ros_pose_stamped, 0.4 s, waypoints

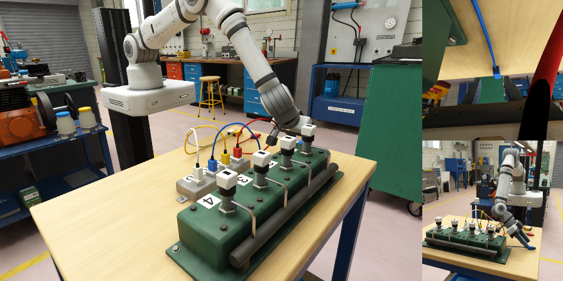R 697 157 44, 3 70 -71, -100 4 0, 46. Base. Camera 1015 -579 357, -65 66 -38, 72 69 -5
pose: {position: {x: 0.6971, y: 0.1575, z: 0.0438}, orientation: {x: -0.642, y: 0.665, z: 0.263, w: 0.276}}
gripper: {position: 0.0458}
base: {forward: 0.0000, left: 0.0000, turn_left: 0.000}

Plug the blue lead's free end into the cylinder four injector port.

pose: {position: {x: 0.6889, y: 0.1702, z: 0.0363}, orientation: {x: -0.645, y: 0.644, z: 0.290, w: 0.291}}
gripper: {position: 0.0258}
base: {forward: 0.0000, left: -0.0001, turn_left: 0.000}
